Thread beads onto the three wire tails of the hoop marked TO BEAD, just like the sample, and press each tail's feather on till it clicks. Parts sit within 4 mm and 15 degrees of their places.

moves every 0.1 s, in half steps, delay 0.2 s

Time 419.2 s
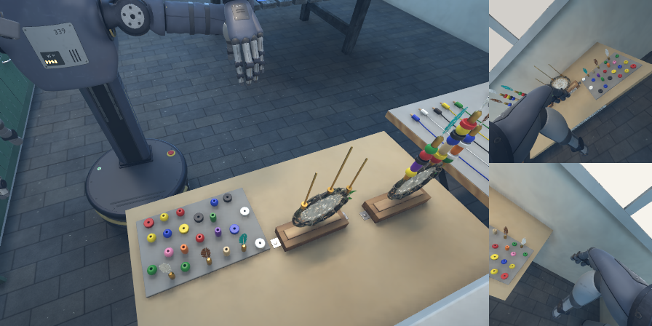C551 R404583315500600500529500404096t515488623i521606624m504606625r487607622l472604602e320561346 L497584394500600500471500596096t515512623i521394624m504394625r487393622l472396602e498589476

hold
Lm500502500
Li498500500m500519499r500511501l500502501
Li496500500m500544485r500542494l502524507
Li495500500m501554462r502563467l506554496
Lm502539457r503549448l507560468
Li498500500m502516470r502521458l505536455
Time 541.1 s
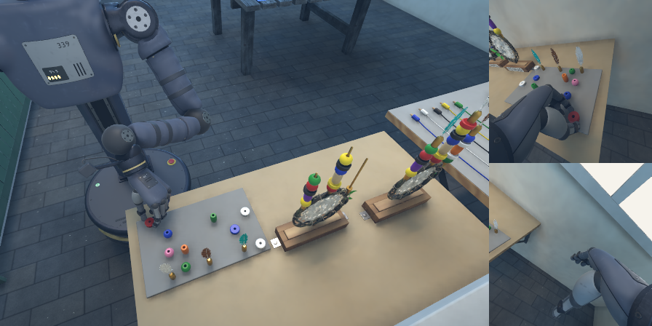C551 R371583292500600500541500409096t515488623i521606624m504606625r487607622l472604602e288569325 L440654327483594470412500548012t515472625i516435626m506457574r490460566l478461559e463646415

L567424515502492500500i500504499m500500497r500500497l500500498
L575426512502490500500m500500497l500499498
L579428510500492500500e541462491
L582432509500492500500t501495499r500499499e543460495
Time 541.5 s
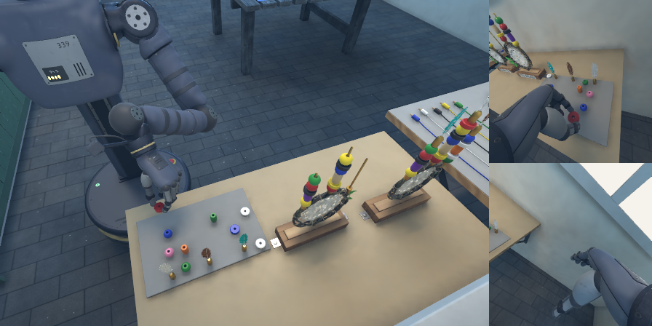C551 R371583292500600500541500409096t515488623i521606624m504606625r487607622l472604602e289569325 L451639330484594469411500545012t515473625i515436625m506456571r490460563l479461556e469642413

L586436507500490500500e541460495
L588438507500490498500
L590438505500490498500
L590440503500490500500
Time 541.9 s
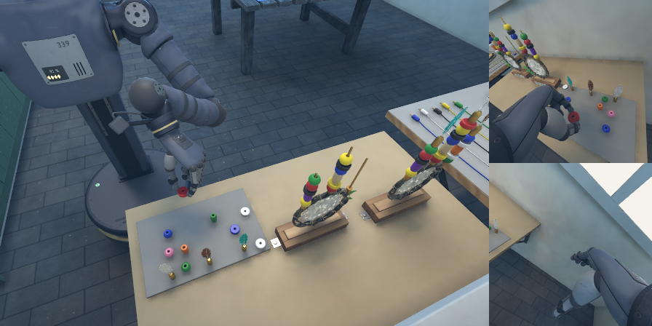C551 R371583292500600500541500409096t515488623i521606624m504606625r487607622l472604602e288569325 L468625332486594469408499539012t515473625i515436626m507456569r491459561l479460555e477634412

L590442503500490500500
L590444501500492500500
L592444501500492498500
L592444501500490498500
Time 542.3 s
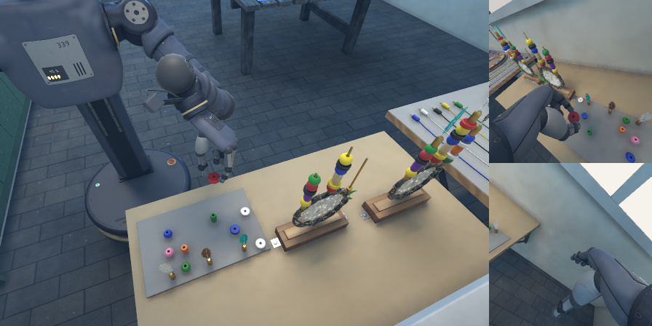C551 R371583292500600500541500409096t515488623i521606624m504606625r487607622l472604602e288569325 L488612333488594468406500533012t516473625i515436626m507456569r491459561l479460555e485625411

L592444499498490500500
L590444499498490500500
L590444499500490498500t500494499i501505499m500500499r499499499e526442496
L591442497500490498500t500493498i501506498l500499499
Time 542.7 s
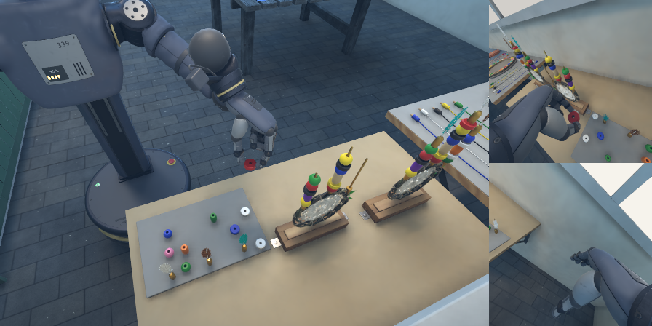C551 R371583292500600500541500409096t515488623i521606624m504606625r487607622l472604602e288569325 L508600333491594467404500527012t516473625i515436626m507456569r491459561l479460555e490615409

L591442497498490500500t500492498i501507498m500500498r500499498
L589440495498492500500i501508498m500499498r500499498l500499498
L585440493500492498500t500491498i501509498m500500497r500499497
L573446490500494498500m500500497l500499498
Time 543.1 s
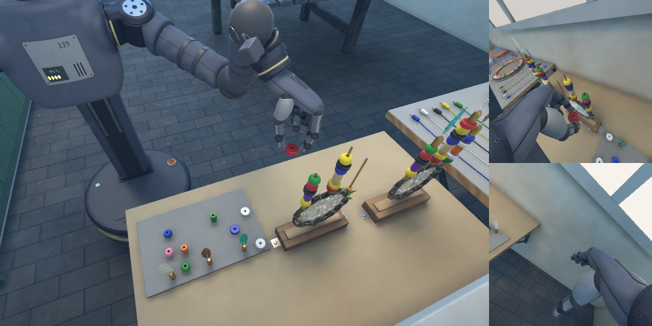C551 R371583292500600500541500409096t515488623i521606624m504606625r487607622l472604602e288569325 L527588333493594467402499520011t515472624i515436625m507456567r490458560l478459554e495602407

L557456487500496498500t501491498m500499498r500499498
L535468487m500499498l500500499
L517480489
L507490493t501493499i501507498
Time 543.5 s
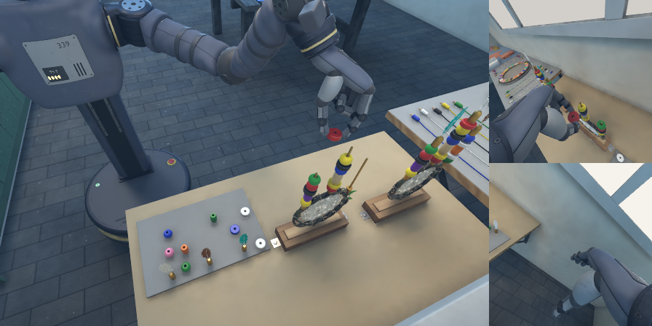C551 R371583292500600500541500409096t515488623i521606624m504606625r487607622l472604602e288569325 L543576331494594467401499516011t515472624i515436625m507456564r490457557l478458552e496587403

L502496496t501495499i501505499m500500501r500501501
L500498498t500496499m500501503r500501502l501501502
Li501504499m500501504r500501502
Lr500501502l501501502
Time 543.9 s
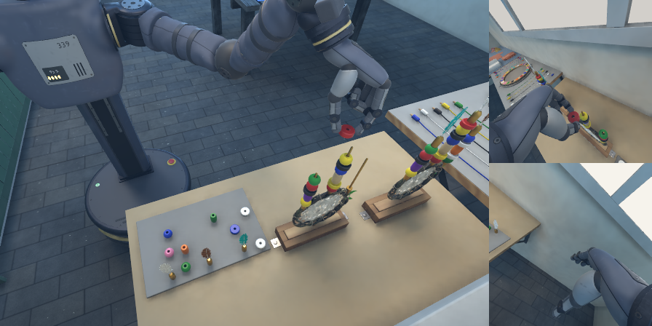C551 R371583292500600500541500409096t515488623i521606624m504606625r487607622l472604602e289569325 L546574329495594467401500516012t516473625i515436625m507455563r490457557l478458552e495583401

hold
hold
L504502480498500498500
L507504464496500496500
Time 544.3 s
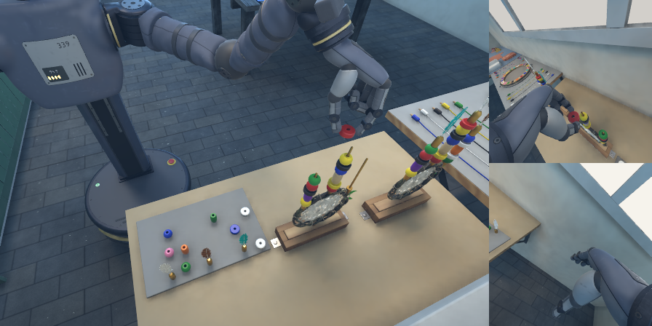C551 R371583292500600500541500409096t515488623i521606624m504606625r487607622l472604602e289569325 L546574329495594467401500515012t515473624i516436626m507456567r490459559l479460554e495583401

L507508468498500496500
L505510484
L504510496
L504510502
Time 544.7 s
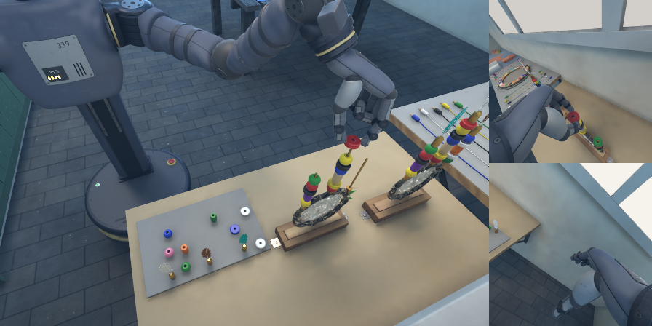C551 R371583292500600500541500409096t515488623i521606624m504606625r487607622l472604602e289569325 L547575323497594466401502516012t515473624i516436626m507456567r490459559l479460554e493582398

L502508502
L500508500
hold
hold
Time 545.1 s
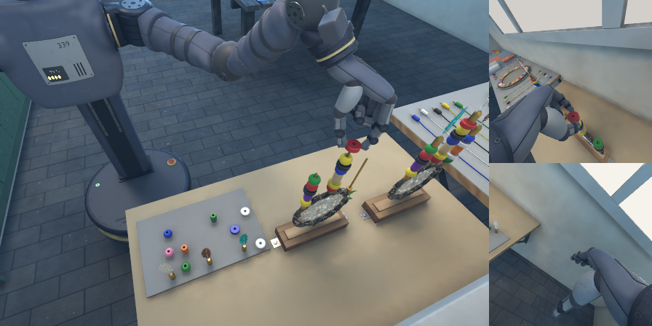C551 R371583292500600500541500409096t515488623i521606624m504606625r487607622l472604602e289569325 L548577323497594465401503515012t515473624i516436626m507456567r490459559l479460554e493583398

hold
hold
L500508500
L500518500t501497499i500504499m500500501r500500501l500500501
L500520500t500499500i500501500r500500501l500500501
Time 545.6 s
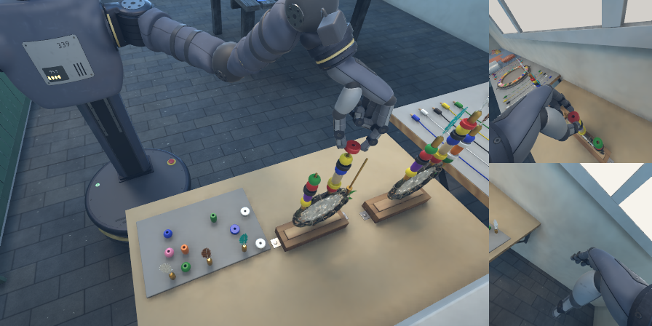C551 R371583292500600500541500409096t515488623i521606624m504606625r487607622l472604602e289569325 L548577323497594465401503515012t515473624i516436626m507456567r490459559l479460554e493584398

L500516500t500501500i500499500m500500499r500500499l500500499
L500508500t500502500i500498500m500500499r500500499l500500499
L500502502t500503500i500497500
L501498514t500504500i500496500
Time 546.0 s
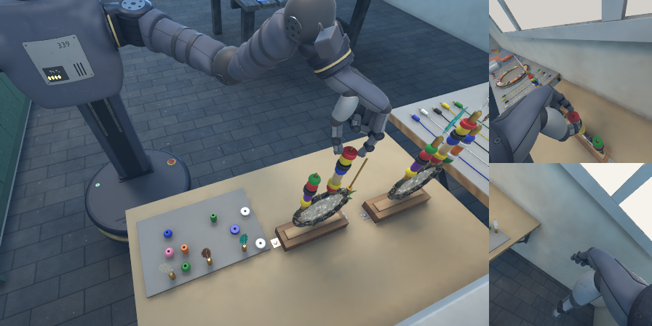C551 R371583292500600500541500409096t515488623i521606624m504606625r487607622l472604602e289569325 L548581323497594465401503516014t515474625i515435626m507456567r490459560l478460554e494587399

L502496528i500495500m500501503r500500502l500500502
L500496548m500500506r500501505l500500503
L493496560m499500506l500500503
L477508556500508500500r500501503
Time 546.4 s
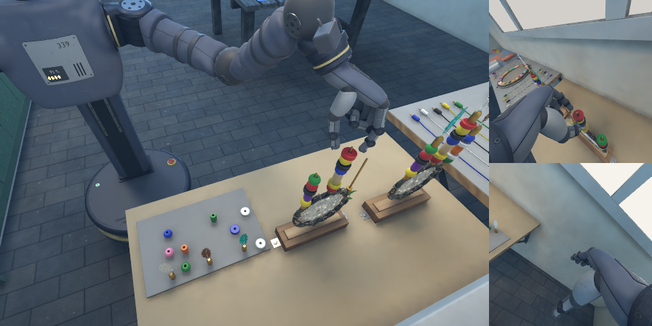C551 R371583292500600500541500409096t515488623i521606624m504606625r487607622l472604602e288569325 L548581327497594465401503515020t515478625i515430626m507457568r490459561l478460555e495588401

L461520537500518500500t500499500i500501500m500500502r500500502l500500502
L447532510502528498500e507540535
L439538487504536498500m500500501l501501502
L438540475504538498500
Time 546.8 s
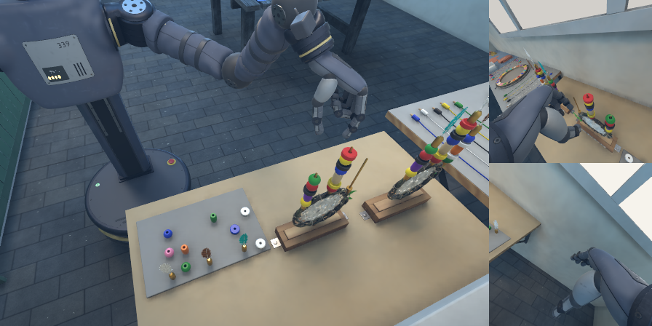C551 R371583293500600500541500409096t515488623i521606624m504606625r487607622l472604602e289569325 L542583337495594465403504524020t515478625i516429626m506457573r490460565l478460558e498596410

L438538471502540498500r500500501
L440538469502540498500
L442538467502540498500
L443538465502540498500
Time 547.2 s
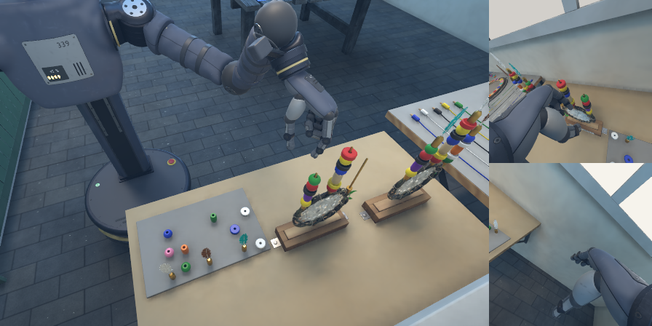C551 R371583292500600500541500409096t515488623i521606624m504606625r487607622l472604602e288569325 L529592332488595470414505550019t515477625i516429626m506457574r490460566l479461559e497604413

L441538463502538498500
L441540463502538498500
L443538463502538496500
L445538463502538498500
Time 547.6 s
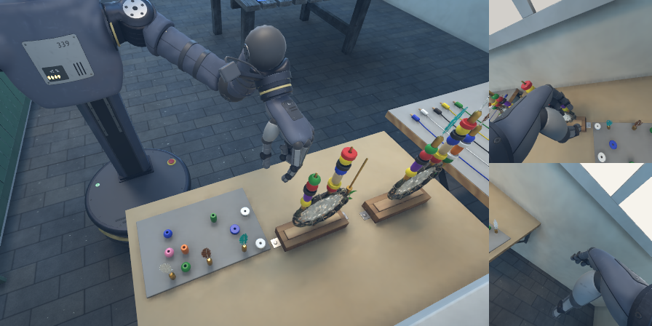C551 R371583292500600500541500409096t515488623i521606624m504606625r487607622l472604602e288569325 L516600325482595477431505573019t515477625i516429626m506457574r490460566l479461560e495609412

L443538463502540498500
L443538463500540498500
L443538463500538498500
L443540463502538498500
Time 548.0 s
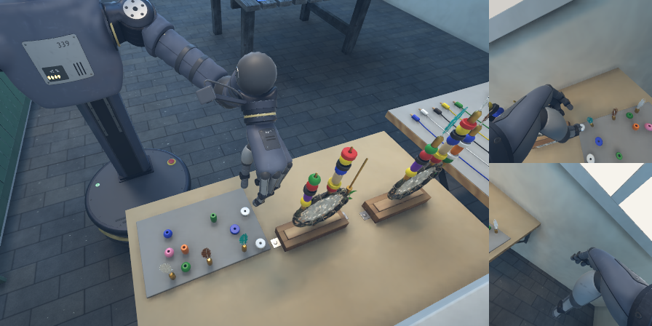C551 R371583292500600500541500409096t515488623i521606624m504606625r487607622l472604602e288569325 L503608317478596484456505590019t515477625i516429626m506457574r490460566l479461560e491613408

L443542463502538496500
L445542463502538496500
L445544465502538498500
L447544466502538498500
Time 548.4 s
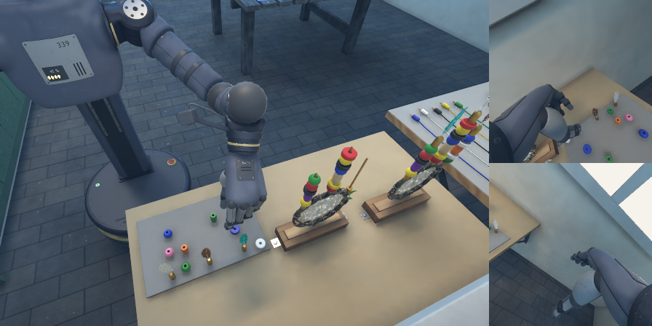C551 R371583292500600500541500409096t515488623i521606624m504606625r487607622l472604602e288569325 L491617310477597492483504598019t515477625i516429626m506457574r490460566l479461560e487615403

L449548466502540498500
L450550468500540496500
L450554470500538496500
L456556472502538498500
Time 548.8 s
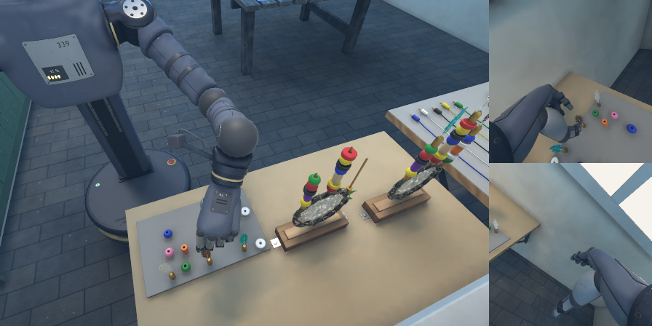C551 R371583292500600500541500409096t515488623i521606624m504606625r487607622l472604602e288569325 L480627302477597501512502599019t515477625i516429626m506457574r490460566l479461560e481615396

L462560475502536498500
L473558482500524498500
L483548491500510498500
L492530497
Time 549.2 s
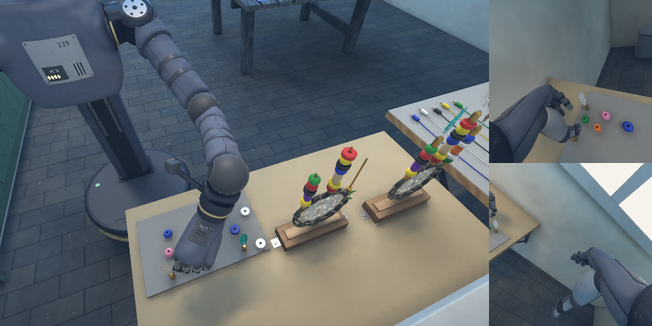C551 R371583292500600500541500409096t515488623i521606624m504606625r487607622l472604602e288569325 L471640297480598508538500592019t515477625i516429626m506457574r490460566l479461560e475614389

L498512500
hold
hold
hold
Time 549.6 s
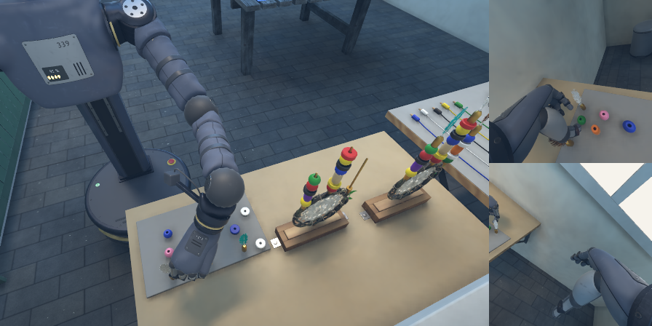C551 R371583292500600500541500409096t515488623i521606624m504606625r487607622l472604602e288569325 L469645296481598509540500592019t515477625i516429626m506457574r490460566l479461560e472615388

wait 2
L494516502
L488532503
L488540503
L494538502
L498532500
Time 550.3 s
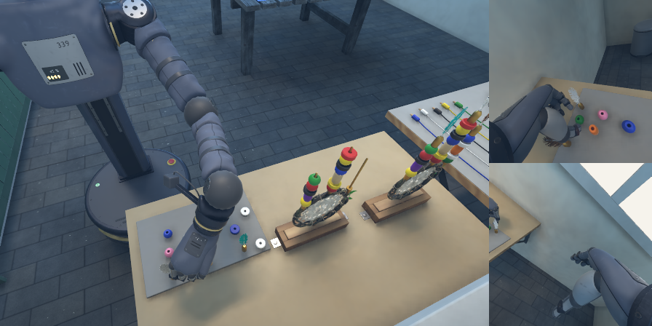C551 R371583292500600500541500409096t515488623i521606624m504606625r487607622l472604602e288569325 L468649296481598509540500592019t515477625i516429626m506457574r490460566l479461560e472617388

L500520500t500495500i500505500
L500510500i500506500
Lt500495500i500506500
Lt500495500i500506500
